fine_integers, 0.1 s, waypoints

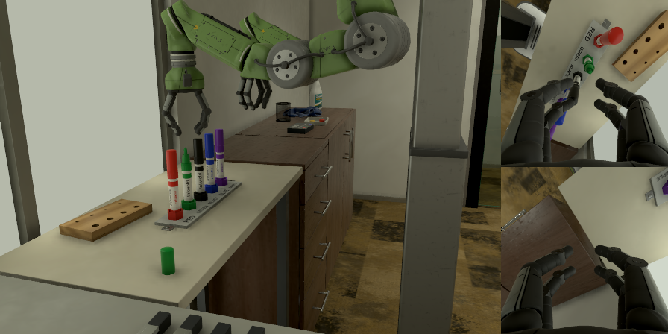R 442 -351 205, 0 0 -100, 50 87 0, 31, tips 19 -24 147, 18 24 146, -18 23 147, -18 -23 146. L 456 122 206, 0 -1 -100, 86 50 -1, 32, tips 19 24 147, 18 -24 147, -18 -24 146, -18 24 146. Base. Camera -64 1125 398, 32 -91 -25, -94 -33 -2
44163,-35133,20477,8089,30345,-54,3137,1857,-2380,14685,1842,2356,14647,-1842,2346,14653,-1842,-2316,14647,45569,12169,20576,15644,27190,-137,3211,1867,2362,14667,1842,-2449,14662,-1842,-2400,14615,-1842,2424,14627,0,0,0

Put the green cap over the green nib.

44163,-35129,20461,8285,30275,-65,3128,1856,-2321,14609,1842,2388,14655,-1842,2318,14664,-1842,-2349,14655,45654,15830,20593,15662,27220,19,3230,1867,2359,14671,1842,-2582,14658,-1842,-2367,14599,-1842,2388,14610,6,34,1
